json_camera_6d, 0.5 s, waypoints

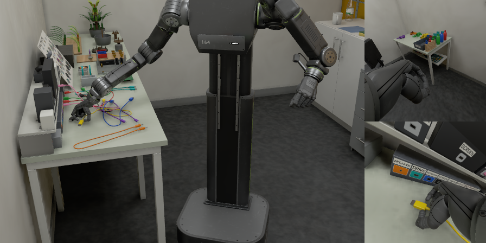R -473 1 2013, -7 97 24, -96 -13 24, 16, tips 14 20 90, 14 59 91, 6 37 62, -8 34 55, -19 34 49. L 370 -51 1464, -47 76 45, 19 -41 89, 0, tips 14 -36 90, 16 -45 92, 5 -37 57, -8 -35 51, -18 -34 46. Base. Camera 827, -3 -91 -41
{"right": {"position": [-0.473, 0.001, 2.013], "rotation": [-0.262, 0.218, -0.940, -0.963, -0.126, 0.239], "gripper": 0.016, "thumb": [0.014, 0.020, 0.090], "index": [0.014, 0.059, 0.091], "middle": [0.006, 0.037, 0.062], "ring": [-0.008, 0.034, 0.055], "little": [-0.019, 0.034, 0.049]}, "left": {"position": [0.370, -0.051, 1.464], "rotation": [-0.864, -0.502, -0.046, 0.192, -0.412, 0.891], "gripper": 0.000, "thumb": [0.014, -0.036, 0.090], "index": [0.016, -0.045, 0.092], "middle": [0.005, -0.037, 0.057], "ring": [-0.008, -0.035, 0.051], "little": [-0.018, -0.034, 0.046]}, "base": [0.000, 0.000, 0.000]}

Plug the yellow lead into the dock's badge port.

{"right": {"position": [-0.473, 0.008, 2.015], "rotation": [-0.260, 0.221, -0.940, -0.963, -0.128, 0.236], "gripper": 0.010, "thumb": [0.014, 0.025, 0.090], "index": [0.014, 0.054, 0.091], "middle": [0.006, 0.037, 0.062], "ring": [-0.009, 0.034, 0.056], "little": [-0.018, 0.033, 0.050]}, "left": {"position": [0.370, -0.051, 1.464], "rotation": [-0.864, -0.502, -0.046, 0.192, -0.412, 0.891], "gripper": 0.000, "thumb": [0.015, -0.038, 0.089], "index": [0.016, -0.043, 0.090], "middle": [0.005, -0.037, 0.057], "ring": [-0.008, -0.035, 0.051], "little": [-0.018, -0.034, 0.046]}, "base": [0.000, 0.000, 0.000]}
